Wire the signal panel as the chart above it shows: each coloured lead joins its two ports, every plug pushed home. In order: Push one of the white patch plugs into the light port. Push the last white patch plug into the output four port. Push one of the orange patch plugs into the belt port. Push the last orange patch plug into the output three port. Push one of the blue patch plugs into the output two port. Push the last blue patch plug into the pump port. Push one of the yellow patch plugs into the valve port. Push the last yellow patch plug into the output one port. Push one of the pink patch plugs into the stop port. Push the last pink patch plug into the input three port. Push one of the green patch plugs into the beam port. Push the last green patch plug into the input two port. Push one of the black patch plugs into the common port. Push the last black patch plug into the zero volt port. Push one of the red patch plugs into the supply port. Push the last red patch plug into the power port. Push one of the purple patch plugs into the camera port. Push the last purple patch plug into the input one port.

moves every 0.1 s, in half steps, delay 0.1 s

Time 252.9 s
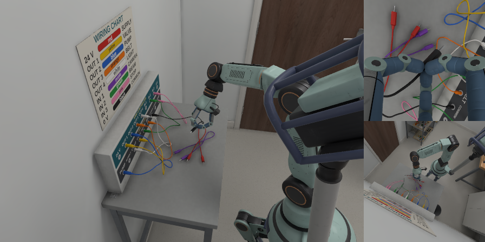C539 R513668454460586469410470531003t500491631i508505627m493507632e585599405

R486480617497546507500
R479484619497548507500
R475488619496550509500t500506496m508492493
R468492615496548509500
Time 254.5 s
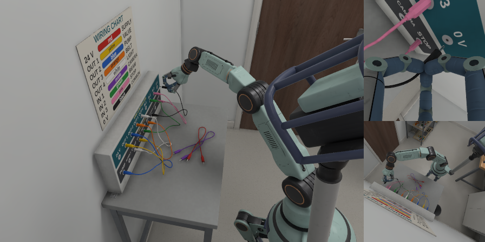C539 R479665520438577516484468593002t500491632i508504628m493507633e566624438

R490498498499500497500t500505497
R479494497497502492500
R482498500498502490500
R491504505
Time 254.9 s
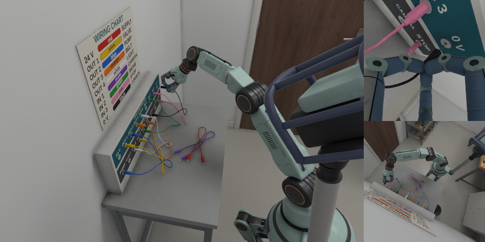C539 R476664520442580516484470594002t500491632i508504629m493507633e563629441

R496506505
R496508505
R494504504
R493498501
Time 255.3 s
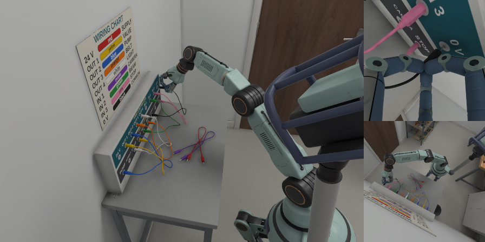C539 R475666521443580515484470594002t500491632i508504628m493507633e562632443

R494496499
R494498499i499500500m507493494
R493502501t500506496i498499499m508492493
Rt500507496i497499499m509492493
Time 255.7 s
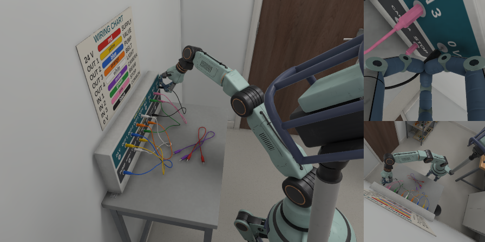C539 R475665521443580515484470594002t500491632i508504629m493507633e561633443

hold
hold
R498500499t500507495m510491492
hold
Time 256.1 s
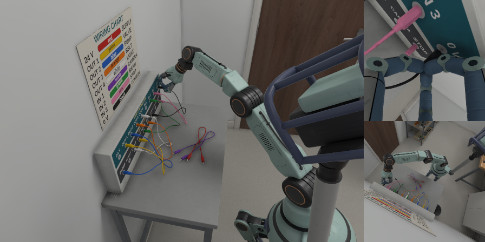C539 R474665521443580515484470594002t500492633i507504629m493507633e561633443

R496500500500500504500
R490500502502500510500
R483500503504500515500
R476500504507500519500
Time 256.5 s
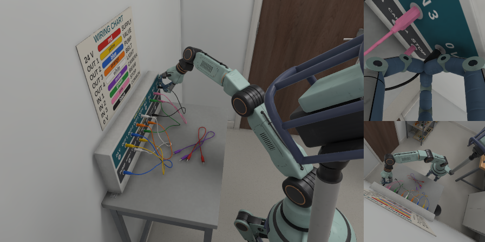C539 R473665521438576517486468594002t500491632i507504629m493507633e562630442

R473500505506500516500
R474500503503500512500
R474502503503500508500t500508496i500500499m510493493
Rt500507498i503502502m508496496
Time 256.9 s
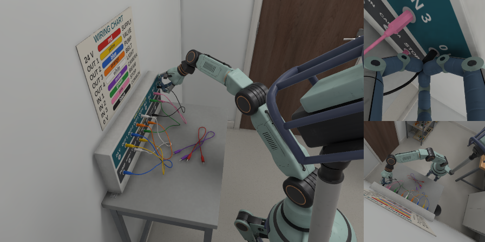C539 R472664522431570519489464593003t500489633i506503628m491505633e564627440

R487504500
R502504496
R506504496
hold
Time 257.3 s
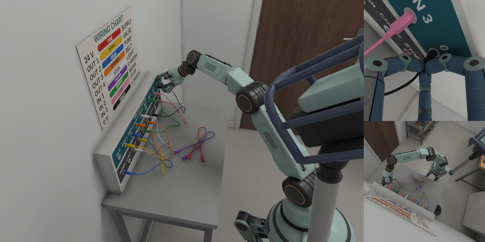C539 R472665521431570519489464593003t500492633i509505630m492507634e565625438

Rt500505496i499499499m508492494
hold
Rt500504497i500500501m506493495
Ri501501501
Rm506494495
Rt500499499i503502501m501496497
Rt500493500i505503502m495500498
Rt500489501i506504502m491502499
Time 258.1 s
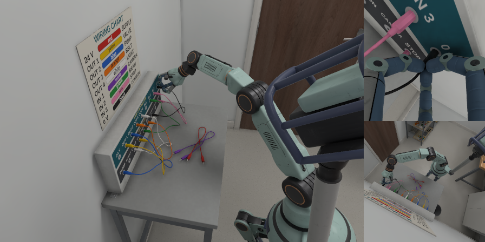C539 R472665521431570519489464593007t500489633i512507631m492507633e565625438

Rt500491499i505503501m491503499
Rt500495499
Rt500499499m498501500
hold
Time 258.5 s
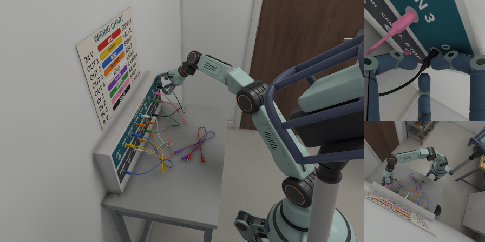C539 R472665521431570519489464593022t500481632i516510632m483510632e565625438

R501500498
R503500499
R510498498
R526492492500498500500
R545488479501490498500
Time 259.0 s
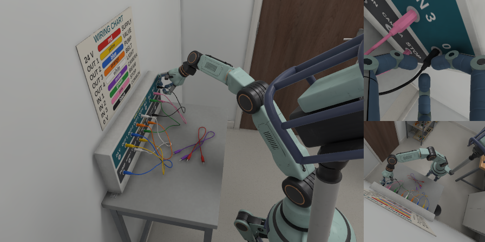C539 R474665521431570519489464592022t500481632i516510632m483510633e567622436

R569488453503472493500
R581494428504456486500
R577504408506450483500
R565518396506446483500
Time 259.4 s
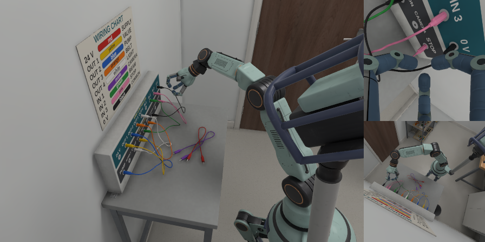C539 R489663509432573505465462586022t500481632i516510632m483510633e575612428

R553528388506446483500
R547534387506446483500
R539540386506446483500
R532544385506446483500
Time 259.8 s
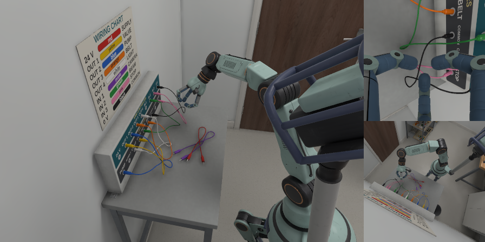C539 R501669484443581484431464563022t500481632i516510632m483510633e579605417

R529548383507444481500
R523550385507444481500
R517552389507440481500
R512552404507440481500
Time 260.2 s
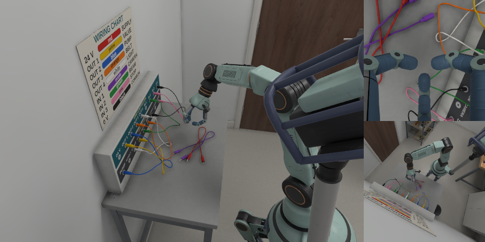C539 R508680458463588470408471527022t500481632i516510632m484510633e580602409

R507548430506450483500
R501536456503466488500
R499518479501482494500
hold
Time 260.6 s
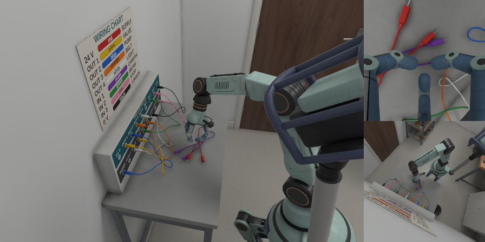C539 R509689444483592465402480495022t500481632i516510632m484510633e578603408

R500500500
hold
R499508497
R495528487500502500500
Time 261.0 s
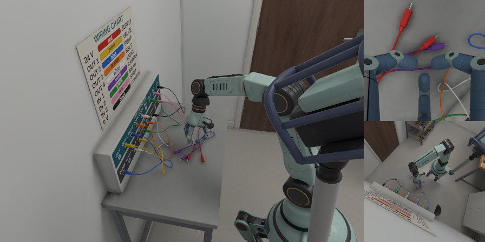C539 R509689444484592465402481494022t500481632i516510632m484510633e577603408

R493546477500504500500
R493550477
R492544483500502500500
R494532488
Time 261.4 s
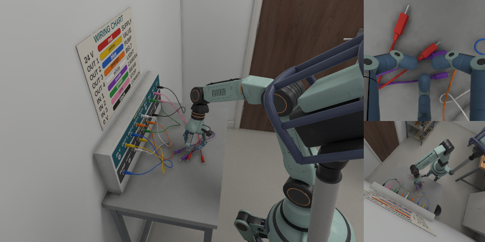C539 R508699440483592465402481496022t500481632i516510632m484510633e576604409

R497526492
R497526496
R498528499t500505500i496498500m504497500
R500518500
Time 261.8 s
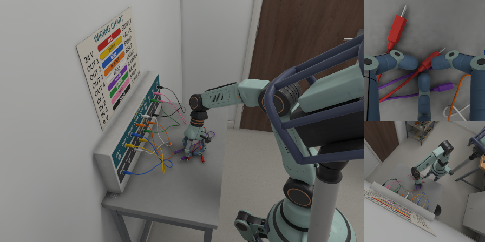C539 R507705438483592465402481496022t500481632i517510631m484509632e574604410

Rt500504500i497498501m504498500
Rt500504500m504498500
Rt500504500m504498500
Rt500504500m504498500
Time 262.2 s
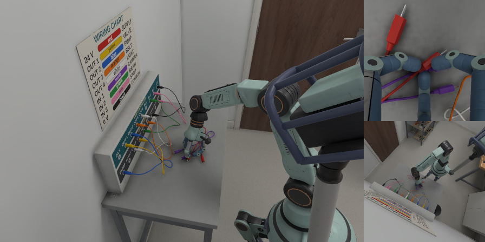C539 R507705438482592465402480496014t500488632i517510631m488507633e574605410

Rt500499500i501501501m500500499
R501510498t500502498i497499499m504497497
R499506497t500503498i495498499m505496497
R500498496i494497499m506496497
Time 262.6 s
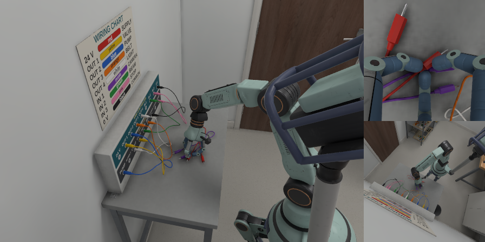C539 R507705439483592465402480497013t500489632i518510630m489507632e574605410

R500490496i495498500
R498478495t500503498i497498500
R499464497t500504497i497498499m506495495
R500452500t500504498i498499499
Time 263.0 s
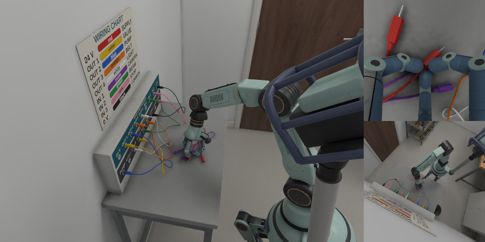C539 R507702438483592465402481496008t500490631i512507630m490507633e576603408

R500452500t500502499i500500501m504496496
R500472500t500503499i499500500m505495496
R500492500i499499500m506495496
hold
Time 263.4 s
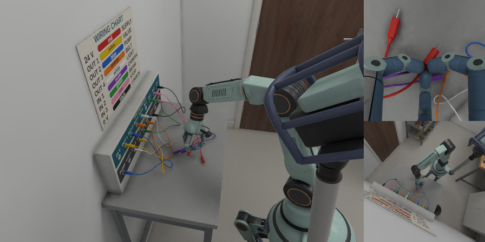C539 R507694437483592465402481497007t500491631i512507630m491507633e578602406

Rt500504498i498499499
hold
Rm506495495
hold
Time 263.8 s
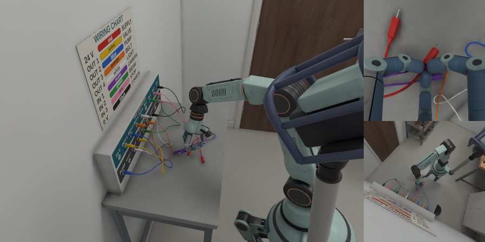C539 R507694438483592465402481497006t500491632i511506629m491507633e578602407

hold
Rt500504498m506494495
hold
hold
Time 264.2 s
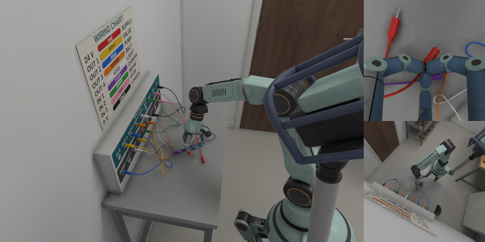C539 R507694438483592465402481497004t500491632i510506629m492507633e578602407

Ri500500501
R503500499500498500500t500502499i501501502m504495497
R512498497500482500500
R528496493500466500500t500504498i500500501m505494495
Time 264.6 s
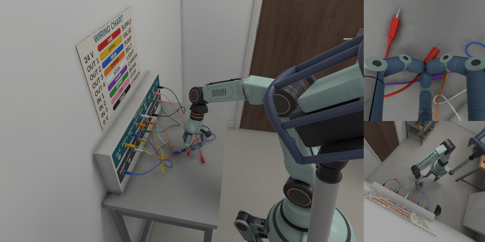C539 R507694437484592464402481494004t500491632i510506630m492507633e578602407

R547502489500452500500t500505497i499499499m506494495
R564510486501444498500t500504498m505495496
R572518483501440498500t500505497m506494495
R568526482500442500500i498499499m507494495
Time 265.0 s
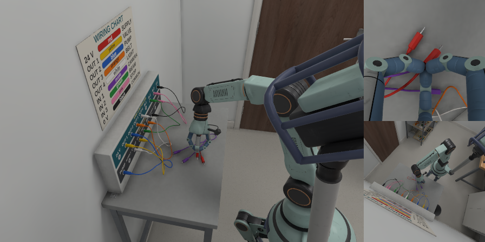C539 R519695435498592461411481459003t500492632i509505629m493507633e579601405

R556534484500446500500t500506497i497499499m507493494
R537538491501456498500t500507496i497498498m508492493
R520532494501472498500
R508522497501486498500
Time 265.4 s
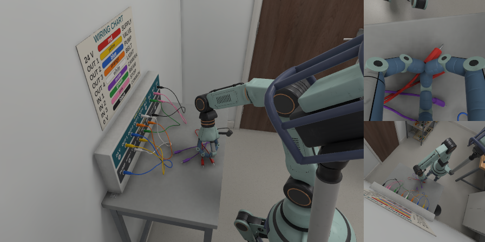C539 R530702432512592463432480429001t500492632i508505629m493507633e579601405

R503512499t500502497i500500501m504494495
Rt500494499i505503503m496499498
Rt500489501i508505505m491502500
Rt500489502i509506505m490503501
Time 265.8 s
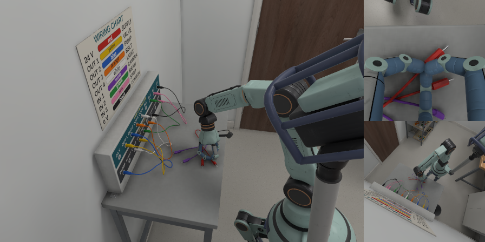C539 R531704432514592464435481427005t500489631i509505629m492506631e578602406

Rt500494501i507504504
Ri506503503m497502501
hold
hold
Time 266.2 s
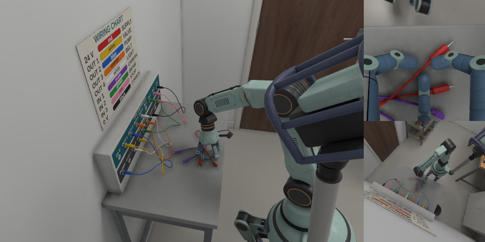C539 R531704432514592464435481427022t500481633i517510633m484509633e578602406

R500500500i502501501
R500498500
R499494502i500500501
R498488504i499499500
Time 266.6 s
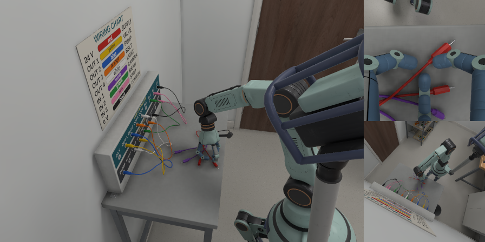C539 R531704432514592464435481427024t500481633i519511634m484510633e579602405

R498478508i498499499
R496468514
R490462515500504500500
R485462517500510500500
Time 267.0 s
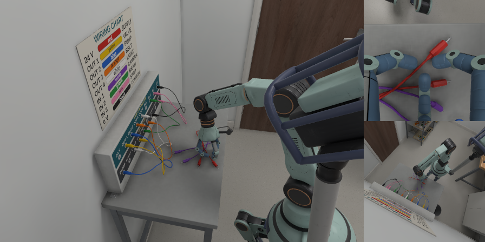C539 R530698434514592464434481427023t500481633i517510633m484510633e579601405

R471458528500520500500
R458454538498530499500
R461472530498530499500
R472492518499524502500
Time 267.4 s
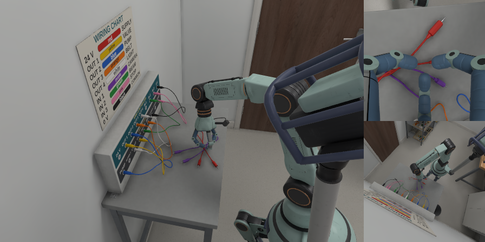C539 R523689441507592462423481440023t500481633i517510633m484510633e577603408

R486500507499514502500
R495502502
hold
R500500500
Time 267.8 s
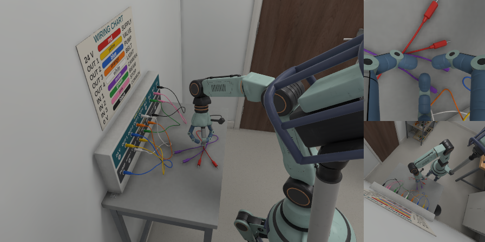C539 R520689442504592461418480447023t500481633i517510633m484510633e577603409

R501498498500498500500
R507496494500488500500
R516494490502476501500
R527494480502466501500
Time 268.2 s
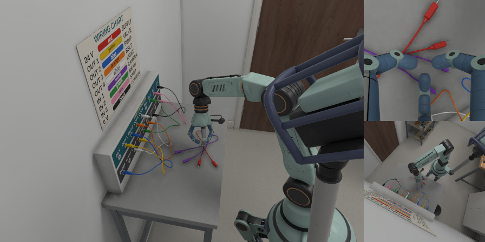C539 R521689441506592461421480442023t500481633i517510633m484510633e577603408

R535494472500460500500
R530502474501464498500
R519510483501474498500
R509508491498486499500
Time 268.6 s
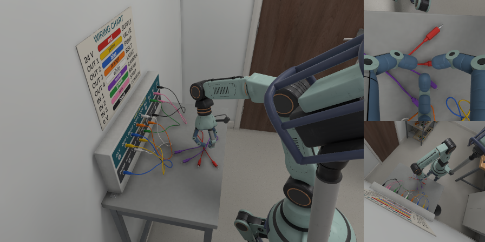C539 R528688436516592465440481423023t500481633i517510633m484510633e580601404

hold
hold
hold
R508526484
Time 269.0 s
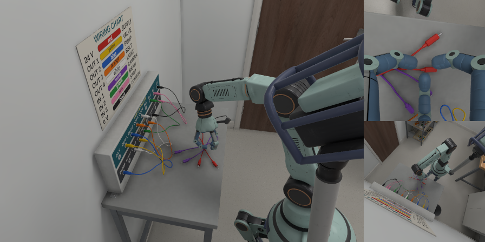C539 R529689436517592465443480421023t500481633i517510633m484510633e580601405

R517550468
R516556466502498501500
R513552473
R509540482
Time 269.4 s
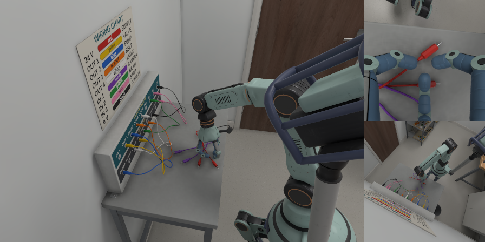C539 R532700429518592465443481420023t500481633i517510633m484510633e580600403

R505528489
R503522495
R501522498t500505500i495497500m505497500
R500518500i496498501
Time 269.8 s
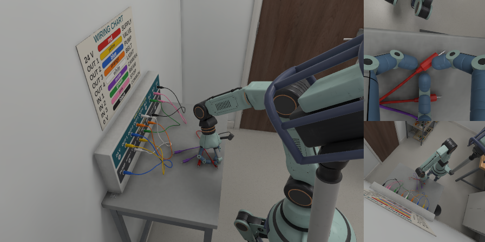C539 R533705427517592465443481420021t500482632i518510631m485509633e580601404

R500518500i497498501m504497500
Rt500503501m504497500
Rt500503501m501498500
R499516502t500498500m499500500
Rt500499500i500500502m501498499
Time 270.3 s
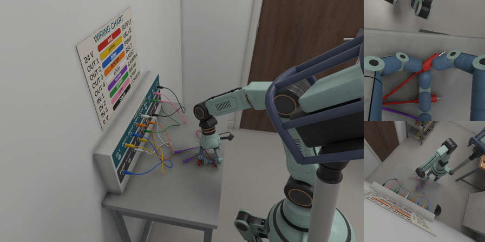C539 R533705427517592465443480420015t500487631i518510630m490507632e579601404

R500512500t500502499i496498500m505496497
R500508500t500505498i493496498m508494495
R501502498
R502496496t500505497
R504482497t500506496i496498500m508494494
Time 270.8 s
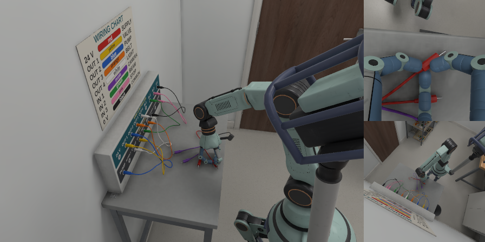C539 R533705427517592465443481420009t500488632i513507628m491506632e580601403

R504468497t500505497i500500502m507495495
R501454498t500504498i502501503m505495496
R500450500
R500468500m504494496
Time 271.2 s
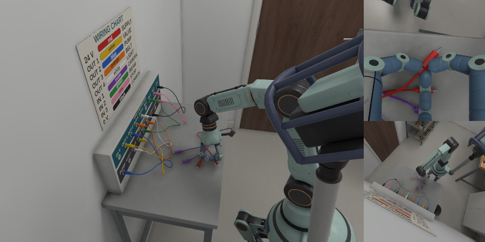C539 R533696427517592466443481420009t500488632i514508630m492506632e584599400

R500490500t500504497i500500501
hold
hold
R498472504496518503500
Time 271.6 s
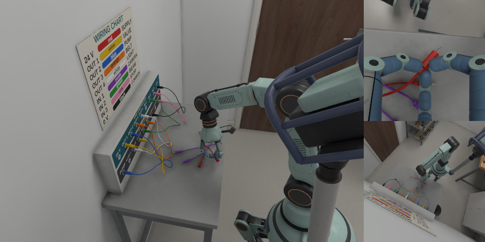C539 R533694427517592466443481420009t500488632i514508630m492506632e584599400

R497442507493536506500
R495428511490550511500
R490426513487558514500i499499500m505493495
R488420516482562514500m504494496
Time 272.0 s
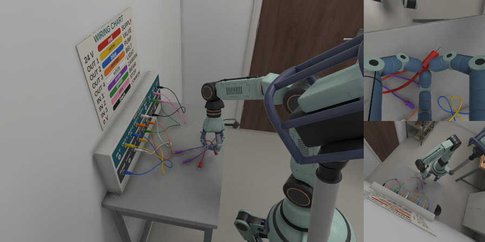C539 R531680429497590457421471446009t500488632i514508630m492506632e590596396

R486414520480560515500m504493495
R483408521478558518500t500506496i498499499m505493494
R481400522475558519500m506492494
R480390524471556519500i498498499
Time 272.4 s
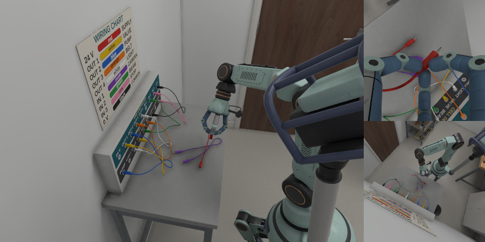C539 R526659433464580452411455491009t500488632i514508630m491505632e594595390

R477388525468552520500t500507496i495497497m509495493
R475382526467548524500m509495494
R475380524468542525500
R478376523466538526500
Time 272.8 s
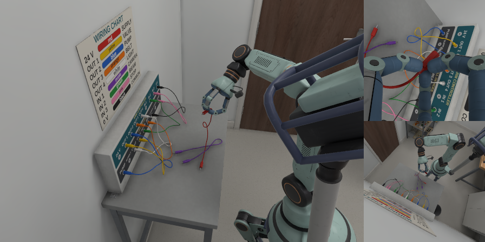C539 R520633438435560454424445534007t500489632i512506628m492506633e595595387

R478378523466532526500
R478378523467526527500
R477376520469520528500
R481376517469516528500
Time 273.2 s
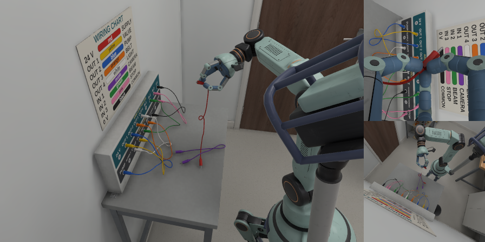C539 R515604443417536457444444561006t500489632i511506628m492506633e594595388

R483376516470512526500
R487374514474506523500
R488378512476502522500
R492400507483500516500
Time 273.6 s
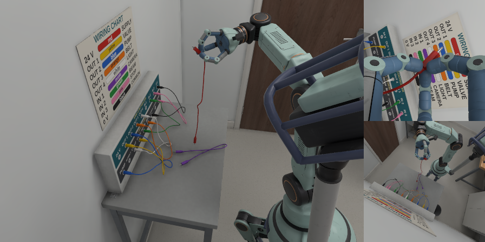C539 R512576446411514457456450575006t500489632i511506628m492506633e592596394

R496428503
R497460501
hold
R499500502t500506497i498499501m507494494
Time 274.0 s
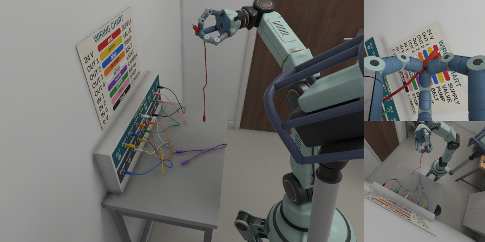C539 R512567446410510457458451576006t500489632i511506628m492506633e591596398

R500500500499500502500t500505497i500500502m506495495
hold
Ri499500501m507495495
hold
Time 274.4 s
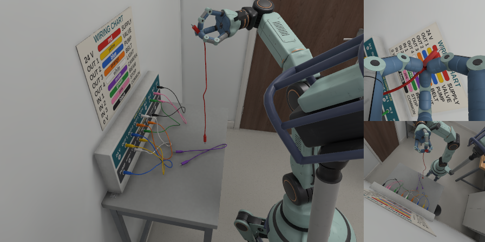C539 R512566446410509457458451576006t500489633i511506628m492506633e591596398

hold
hold
hold
hold
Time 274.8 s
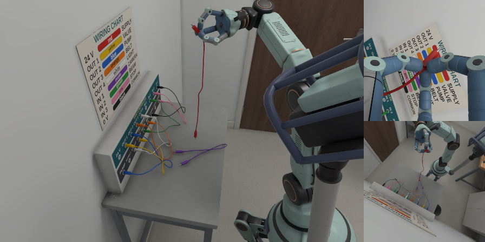C539 R512567446410509457458451576006t500489633i511506629m492506634e591596398

hold
hold
hold
hold
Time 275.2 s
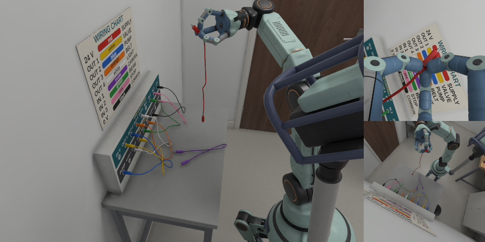C539 R512567446410509457458451576006t500489633i511506629m492506634e591596398

hold
hold
hold
hold
